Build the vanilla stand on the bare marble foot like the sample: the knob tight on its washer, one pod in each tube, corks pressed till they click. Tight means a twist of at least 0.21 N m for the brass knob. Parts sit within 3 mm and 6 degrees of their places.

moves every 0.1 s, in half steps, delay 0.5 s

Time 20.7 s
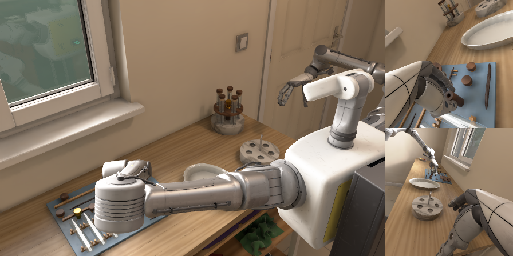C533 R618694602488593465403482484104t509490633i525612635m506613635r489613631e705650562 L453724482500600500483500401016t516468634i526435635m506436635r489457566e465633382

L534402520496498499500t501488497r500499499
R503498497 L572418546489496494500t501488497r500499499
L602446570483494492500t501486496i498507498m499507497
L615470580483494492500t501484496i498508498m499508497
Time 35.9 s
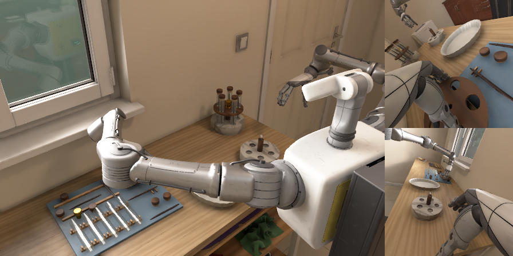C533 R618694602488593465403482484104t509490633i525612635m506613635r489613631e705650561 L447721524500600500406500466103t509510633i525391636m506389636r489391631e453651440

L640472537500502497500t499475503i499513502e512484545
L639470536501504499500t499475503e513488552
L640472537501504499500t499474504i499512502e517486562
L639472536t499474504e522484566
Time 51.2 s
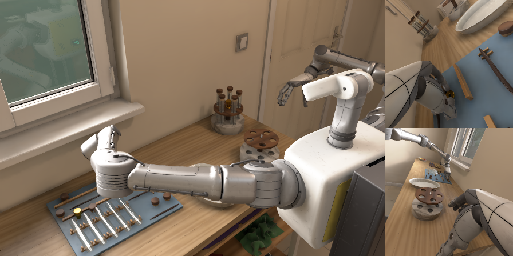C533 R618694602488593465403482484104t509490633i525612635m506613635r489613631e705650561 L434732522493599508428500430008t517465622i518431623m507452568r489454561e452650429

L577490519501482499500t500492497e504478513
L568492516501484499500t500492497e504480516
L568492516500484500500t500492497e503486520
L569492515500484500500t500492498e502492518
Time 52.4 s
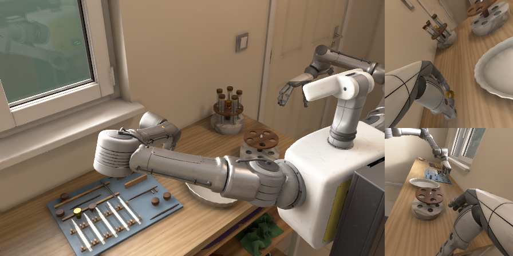C533 R618694602488593465403482484104t509490633i525612635m506613635r489613631e705650561 L483714536490599504460499408008t517465622i518431624m507451567r489453560e455635430

L629484534501470499500t500492497e522522614
L637484537501468499500t500492497e536516634
L636484536501468501500t500492497e555506644
L636484533501470501500t500492497
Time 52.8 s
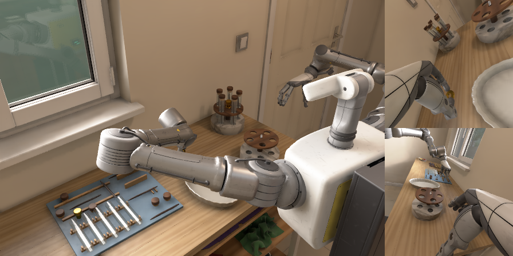C533 R618694602488593465403482484104t509490633i525612635m506613635r489613631e705650561 L495713539489599503470499405008t517465622i518431624m507451567r489453560e455639439

L635484534500470500500t500492497
L635482534500468500500t500492497
L633484533501468501500t500492497e617488632
L630484533501470501500t500492497e624486617
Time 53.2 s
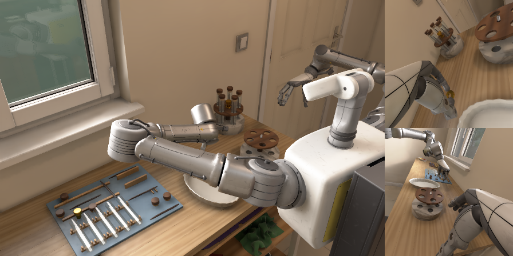C533 R618694602488593465403482484104t509490633i525612635m506613635r489613631e705650561 L521710546489599501490500400008t517465622i518431624m507451567r489453560e461642464

L619486530501472501500t500492498e624490597
L605490525500476500500t500492498e614496576
L578496518501482499500t500492497e585498550
L542504508t500492497e551506528
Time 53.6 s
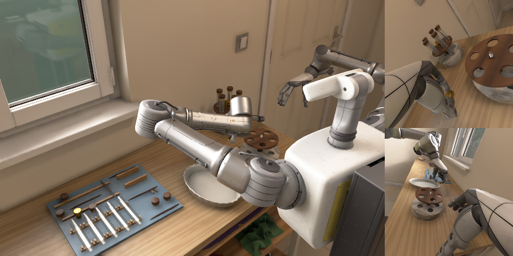C533 R618694602488593465403482484104t509490633i525612635m506613635r489613631e705650561 L549707554488599498513500401008t517465622i518431624m507451567r489453560e482641493

L516508501501496499500t500492497e521512513
Lt500492497
Lt500492497
Lt500492497i502509496
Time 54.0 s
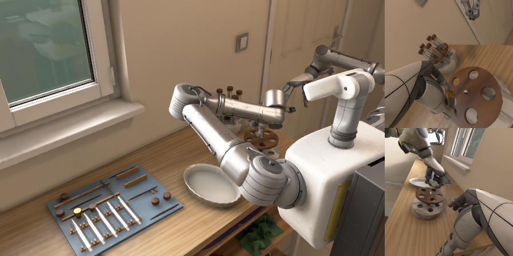C533 R619695602488593465403482484104t509490633i525612635m506613635r489613631e705650561 L573705560488599496531500405008t517465622i518431624m507451567r489453560e505639509

Lt500492497
Lt500492497
Lt500492497
L496498496t500492498
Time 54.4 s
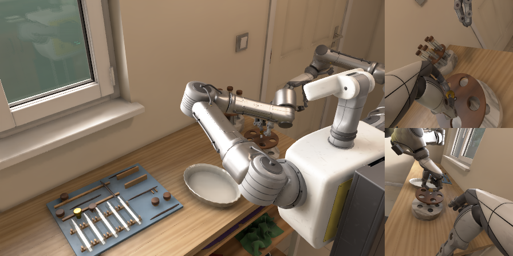C533 R618694602488593465403482484104t509490633i525612635m506613635r489613631e705650561 L576706561489599496535500406008t517465622i518431624m507451567r489453560e507640510

Lt500492498
Lt500492497
Lt500492497
Lt500491497
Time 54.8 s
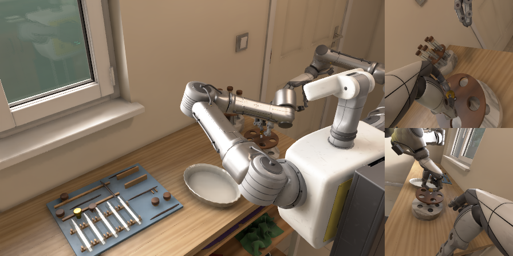C533 R619695602488593465403482484104t509490633i525612635m506613635r489613631e705650561 L577706561489599496534500406008t517466622i519431623m507451567r489453560e507640510

L499498499501500501500t500491497
L497502497504500504500t500492497
L497506497507500504500t500492497
L497504497506500503500t500491497
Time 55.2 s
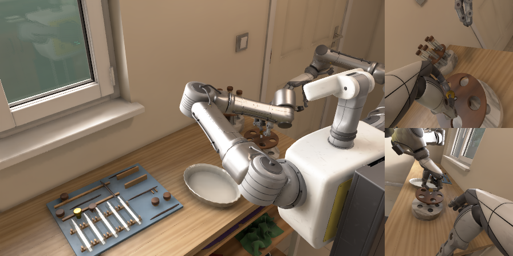C533 R618694602488593465403482484104t509490633i525612635m506613635r489613631e705650561 L576706561489599496534500406008t517466622i519431623m507451567r489453560e506640510

Lt500491498
L500498497t500491498
Lt500491497
Lt500491497
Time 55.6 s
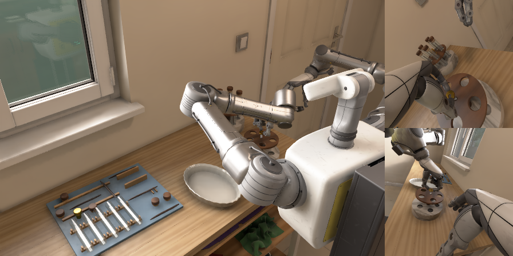C533 R619695602488593465403482484104t509490633i525612635m506613635r489613631e705650561 L576707561487599499534503406008t517466622i519431623m507451567r489453560e507641511

Lt500491497i501508497
L500500497497500500500t500492497
L500502497491500497500t500492497
L499504499491500497500t500492497
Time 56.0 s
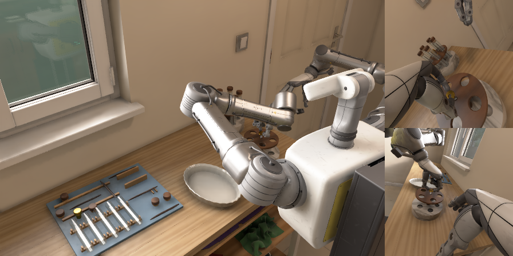C533 R618694602488593465403482484104t509490633i525612635m506613635r489613631e705650561 L576707561486599499534504406008t517466623i519431623m507451567r489453560e507641511

L499506499t500492497
L499508499t500492497
L500512497t500492497
L500514497t500492497
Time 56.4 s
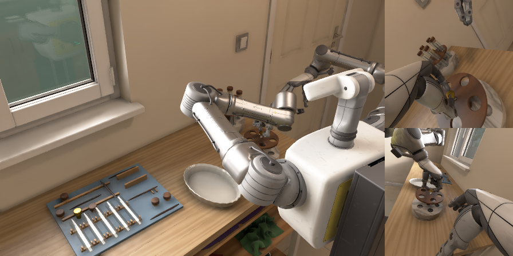C533 R618694602488593465403482484104t509490633i525612635m506613635r489613631e705650561 L576707561486599498534503406008t517466623i518431623m507451567r489453560e507641511

L500514497t500492497
L499510496t500492497
L499504496t500492497
Lt500492497
